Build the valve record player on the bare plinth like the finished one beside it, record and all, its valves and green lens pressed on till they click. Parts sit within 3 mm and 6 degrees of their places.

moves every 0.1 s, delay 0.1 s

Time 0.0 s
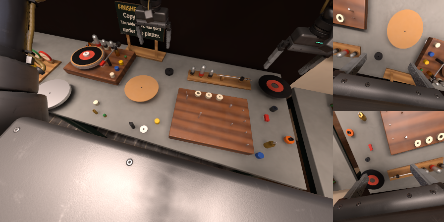C561 R605581340500600500403500525110e618499280 L484582381500600500403500525110e439502338

hold
R500498500 L500498500
R500494500e500494500 L500494500e500494500
R500488500e500488500 L500488500e500488500
R500481500e500481500 L500481499e500481500
R499476499e500478500 L500476499e500478499
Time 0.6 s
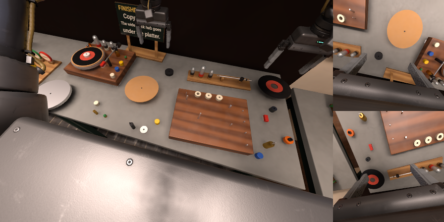C561 R605580340500600500403500525110e618499280 L484582381500600500403500525110e439502338

R499470499e499474499 L500470500e501474498
R500472500e499475499 L500472500e501475499
R500476500e499476500 L500475500e500476500
R500478500e500477500 L500478500e500477500
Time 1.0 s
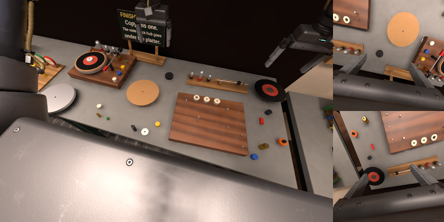C561 R605579340500600500403500525110e618498280 L484580381500600500403500525110e440501338

R500477500e500477500 L500477500e500477500
R500477500e500477500 L499478500e500477500
R500477500e500477500 L500477499e499477500
R500476500e500477500 L500477500e500477500
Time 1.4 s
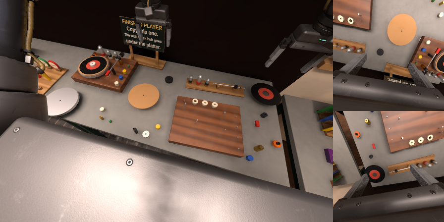C561 R605579340500600500403500525110e618498280 L484580381500600500403500525110e439501338

R500477500e500477500 L500477500e500477500
R500478500e500477500 L500478500e500478500
R500478499e500477500 L500477500e499477500
R500477500e501477500 L500477500e499477500
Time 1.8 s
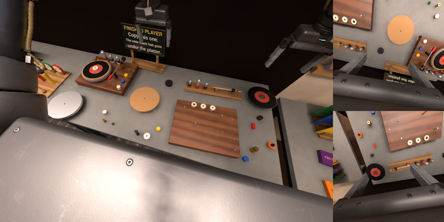C561 R605579340500600500403500525110e618498280 L484580381500600500403500525110e440501338

R500476500e500476500 L499476500e500476500
R500476500e500477500 L500477499e500477500
R500477500e500477500 L500477500e500477500
R500478500e501478500 L500478500e500478501
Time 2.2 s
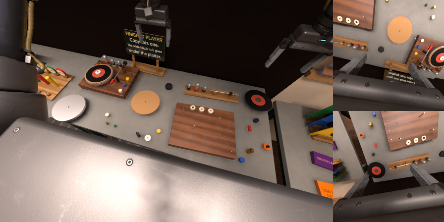C561 R605579340500600500403500525110e618498280 L484580381500600500403500525110e439501338

R500481500e502479501 L500481500e499479502
R499486499e502483501 L500486500e499483502
R499493499 L500492500
R500498500
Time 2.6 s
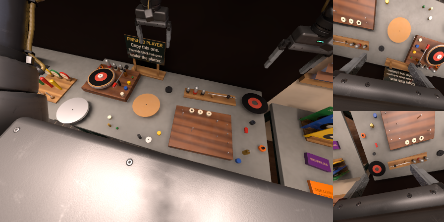C561 R605580340500600500403500525110e618499280 L484582381500600500403500525110e439502338

hold
L500499500
hold
hold
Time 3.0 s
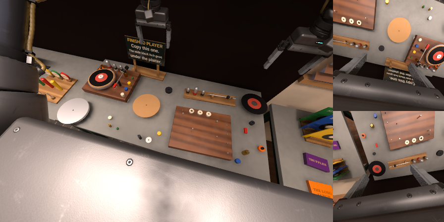C561 R605581340500600500403500525110e618499280 L484582381500600500403500525110e439502338

R500508493500498500460 L492504494500504500500
R501520486500496500460 L483510489500509500500
R503537476500494500460 L470519481500516500500
R504547468500492500460 L461524475500521500500
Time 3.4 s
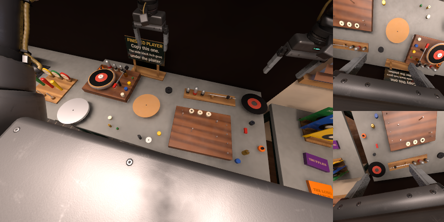C561 R606586337500600500402500522097e621500279 L480585379500600500405500532110e435502338

R504557462500490500460e535535485 L453529469500526500500
R505560459500489500469 L449531467500528500500
R505562459500489500500e534547484 L449533465499529500500
R505562459500489500500 L448534466499529500500e442523492
